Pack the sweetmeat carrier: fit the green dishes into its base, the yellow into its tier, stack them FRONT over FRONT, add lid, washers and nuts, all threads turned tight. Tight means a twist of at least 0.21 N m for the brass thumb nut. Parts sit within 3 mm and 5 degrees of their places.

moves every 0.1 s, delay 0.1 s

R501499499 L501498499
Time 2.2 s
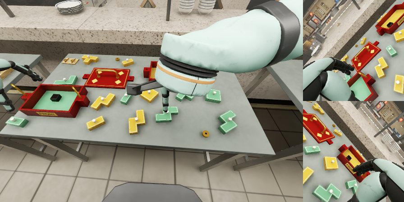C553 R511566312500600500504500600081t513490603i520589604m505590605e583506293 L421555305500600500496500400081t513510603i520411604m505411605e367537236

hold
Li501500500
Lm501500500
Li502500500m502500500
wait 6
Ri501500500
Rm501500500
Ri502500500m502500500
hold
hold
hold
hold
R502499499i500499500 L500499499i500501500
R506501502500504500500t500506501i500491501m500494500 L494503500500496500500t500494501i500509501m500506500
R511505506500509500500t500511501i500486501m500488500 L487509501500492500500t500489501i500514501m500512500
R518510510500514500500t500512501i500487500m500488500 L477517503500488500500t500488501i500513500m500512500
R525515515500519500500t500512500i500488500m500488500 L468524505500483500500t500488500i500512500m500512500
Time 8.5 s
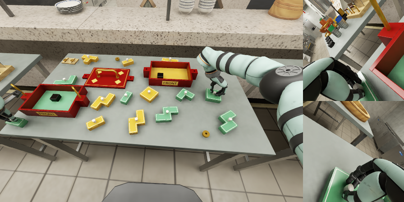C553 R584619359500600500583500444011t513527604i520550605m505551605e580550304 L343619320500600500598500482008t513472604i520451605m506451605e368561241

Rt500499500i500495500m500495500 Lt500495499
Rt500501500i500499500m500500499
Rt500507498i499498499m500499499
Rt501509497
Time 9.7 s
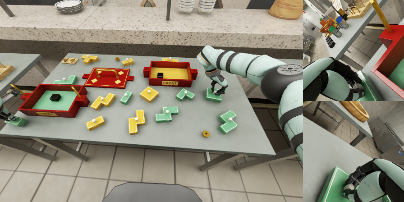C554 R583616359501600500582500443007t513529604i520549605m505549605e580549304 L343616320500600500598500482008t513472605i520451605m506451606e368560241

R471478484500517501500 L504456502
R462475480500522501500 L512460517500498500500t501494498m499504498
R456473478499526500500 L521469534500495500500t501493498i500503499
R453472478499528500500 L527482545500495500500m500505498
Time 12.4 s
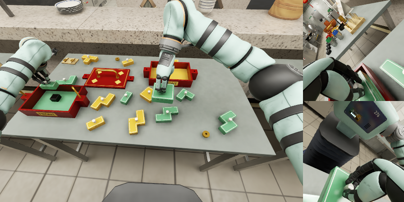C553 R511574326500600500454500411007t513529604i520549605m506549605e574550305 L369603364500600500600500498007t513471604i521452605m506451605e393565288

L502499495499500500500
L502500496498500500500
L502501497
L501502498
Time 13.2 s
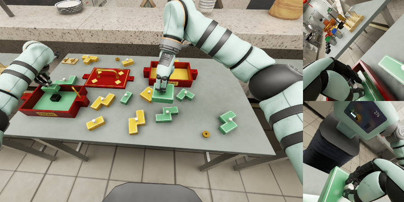C553 R511574326500600500454500411007t513529604i520549605m506549605e574550305 L369608364500600498600500498007t513471604i521452605m506451605e394566288

L501511499
L501512498
L501511498501501500500
L501509498
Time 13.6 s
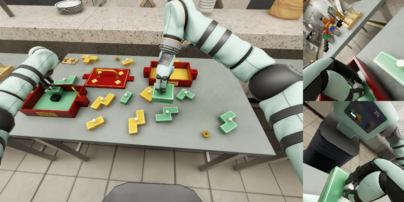C553 R511574326500600500454500411007t513529604i520549605m506549605e574550305 L369614364500600498600500499007t513471604i521452605m506451605e395568289

L501506499
L502502499
hold
hold
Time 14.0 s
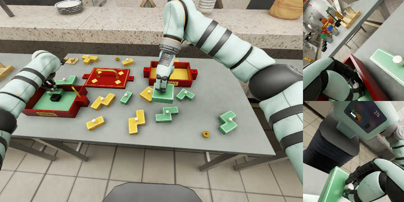C553 R511574326500600500454500411007t513529604i520549605m506549605e574550305 L369617364500600498600500498007t513471604i521452605m506451605e396570289

hold
Lt500494499i499502500m499503499
Lt500498500i500501500m500501500
Lt500501500i500499500m500499500
Lt500501500i500499500m500499500
Lt500502500i500498500m500498500
Lt500502500i500497500m500497500
Lt500504500i500496500m500496500
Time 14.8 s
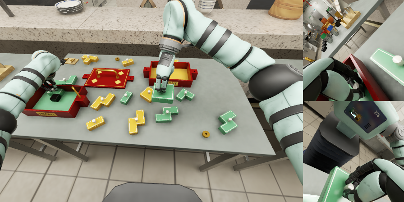C553 R511574326500600500454500411007t513529604i520549605m506549605e574550305 L369617364500600498600500498010t513473605i521450605m506450606e396570289

Lt500502500m500496500
hold
Li500499500
hold
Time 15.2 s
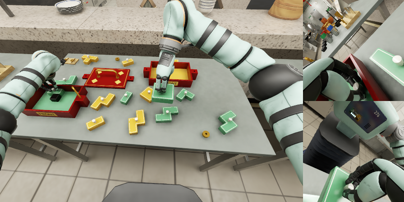C553 R511574326500600500454500411007t513529604i520549605m506549605e574550305 L369617364500600498600500498018t513476605i521446605m506445606e396570289

hold
L501496498
L501489498
L503481498500501501500
L512477497500506500500
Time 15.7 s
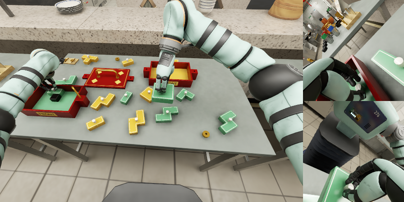C553 R511574326500600500454500411007t513529604i520549605m506549605e574550305 L369614364500600498600500498018t513476605i521446605m506445606e395569288

L525478496500512500500t500502499i499498500m500499499
L541485495500520500500
L554493494500527499500i500498500
L560497493500531499500m500499500
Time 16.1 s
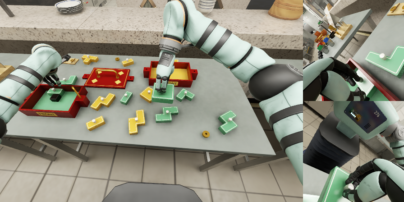C553 R511574326500600499454500411007t513529604i520549605m506549605e574550305 L383607363499600499597500474020t513477604i520444605m506444605e391570285

L561499493500532499500
L562499493500532499500
L562499493500532499500
L562499493500532499500e506505504
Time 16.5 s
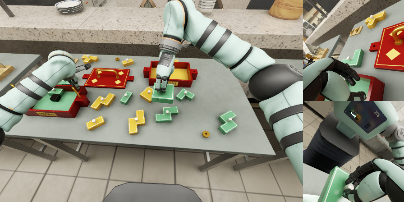C553 R511574326500600499454500411007t513529604i520549605m506549605e574550305 L409607361499600499574500432022t513478604i520444605m506443605e389574280

L562499493499532499500
L562500493499532499500
L562501494500531499500
L561504494500531499500
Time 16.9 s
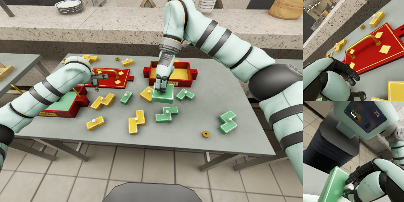C553 R511574326500600500454500411007t513529604i520549605m506549605e574549305 L436607358499600499534500406022t513478604i520444605m506443605e392576282

L559507493500531499500
L552509494501527499500
L543510495500522499500
L531508496500516499500
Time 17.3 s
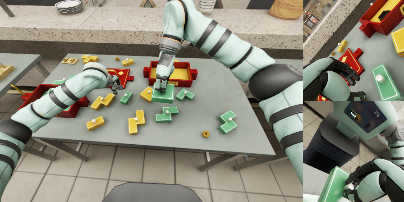C553 R511574326500600500454500411007t513529604i520549605m506549605e574549305 L459611356499600500492500400022t513478604i520444605m506443605e400581286

L520505497500511499500
L511501498
hold
hold
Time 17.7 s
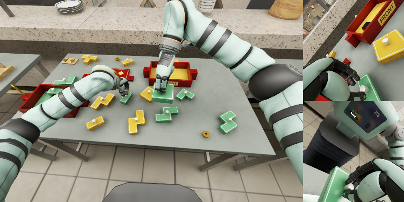C553 R511574326500600500454500411007t513529604i520549605m506549605e574549305 L467614355500600500479500402022t513478604i520444605m506443605e403583288

hold
hold
hold
L500499500
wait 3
L501503498501501500500
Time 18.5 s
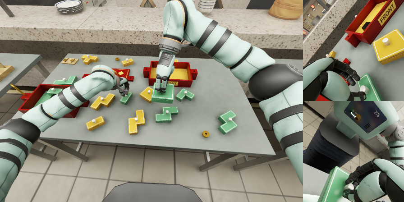C553 R511574326500600500454500411007t513529604i520549605m506549605e574550305 L467614356500600500479500402022t513478604i520444605m506443605e404583288

L501507498
L501509498
L501509499
hold
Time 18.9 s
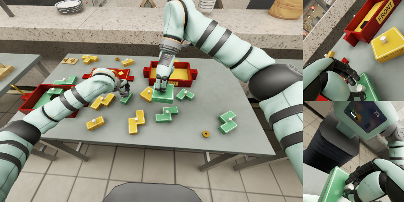C553 R511574326500600500454500411007t513529604i520549605m506549605e574550305 L467617355500600500478500402022t513478604i520444605m506443605e404585287

L500500499
Lt500498500i500503500m500502500
Lt500496500i500505500m500504500
Li500505500m500504500
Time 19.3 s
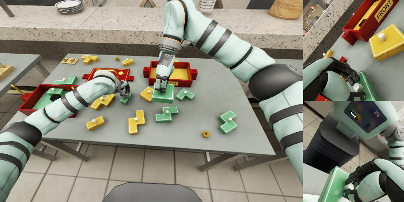C553 R511574326500600500454500411007t513529604i520549605m506549605e574549305 L467619356500600500478500402021t513477604i520444605m506444605e404585287

Lt500497500i500505500m500504500
Lt499497500i500505500m500504500
Li500505500m500504500
Lt500497501i500506500m500505501
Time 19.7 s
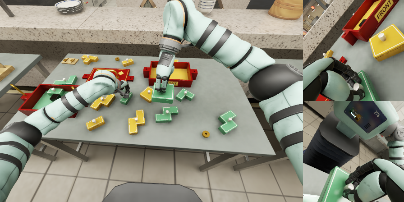C553 R511574326500600500454500411007t513529604i520549605m506549605e574550305 L467619356500600500478500402011t513473604i520450605m506449605e404585287

Lt500502500i499501499m500505500
Rt501507498i500498500 Lt500498499i499502499m500501499
Lt501493498i499503499m499501498
Lt501493498i500502499m499500499
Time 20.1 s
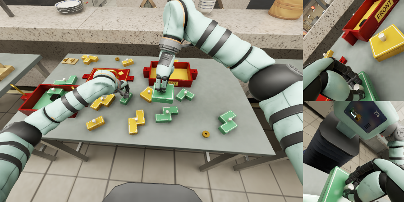C553 R511574326500600500454500411007t513529604i520549605m506549605e574550305 L467619356500600500478500402009t512475605i520453605m506453606e404585287

hold
Li499503499m500502499
Lt500496499
hold
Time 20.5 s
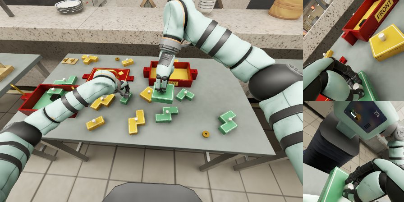C553 R511574326500600500454500411007t514529604i521549606m506549605e574550305 L467619356500600500478500402007t513472604i521453605m505451605e404585287

R501498498 L501496498500501500500
R507497498500498500500 L502490497500502500500t500495499
R515495497500496500500 L504484496500504500500
R526492495501494500500 L511482489500511500500
